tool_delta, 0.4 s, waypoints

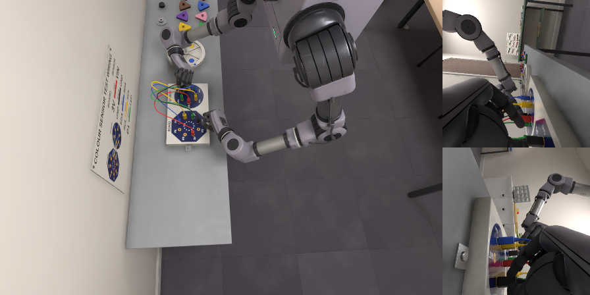R -123 960 671, -23 61 -76, 82 -31 -49, 0, tips 13 39 123, 21 58 125, 5 45 63, -12 43 56, -28 40 51. L -16 942 503, -73 62 30, -13 30 -95, 6, tips 14 -33 124, 22 -64 126, 5 -44 64, -12 -42 57, -28 -40 52. Base. Camera 1812, 5 92 38, 100 -6 0

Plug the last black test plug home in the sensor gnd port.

R504497504501500500500t508522490i498472485m500500500r500500500l500500500 L467493425500500500505t500504501i500499500m500500509r500502509l500502507 B500500500
